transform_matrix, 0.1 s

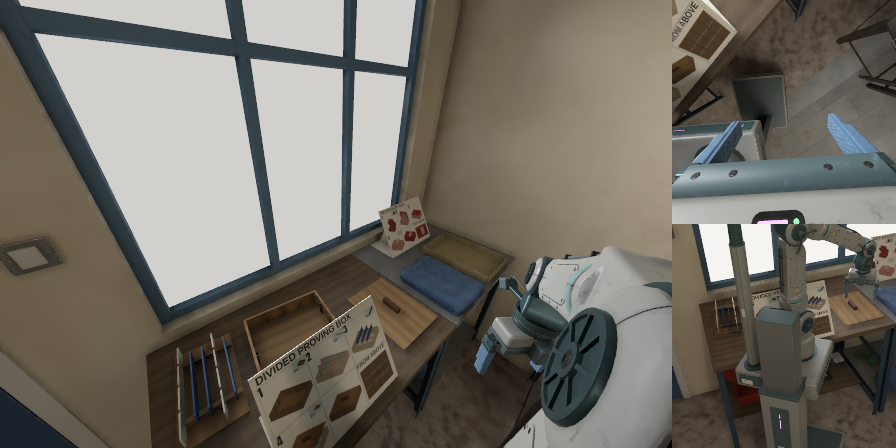R 276 -221 1158, 0 0 -100, 0 -100 0, 110. Base. Camera 15 147 1632, 88 -3 -47, -3 -100 0
matrix: 1.000 0.000 -0.001 0.276 0.000 -1.000 0.000 -0.221 -0.001 0.000 -1.000 1.158; gripper: 0.110
base: 0.000 0.000 0.000

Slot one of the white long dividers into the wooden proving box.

matrix: 1.000 -0.001 0.000 0.276 -0.001 -1.000 0.000 -0.220 0.000 0.000 -1.000 1.158
base: 0.016 0.001 0.105
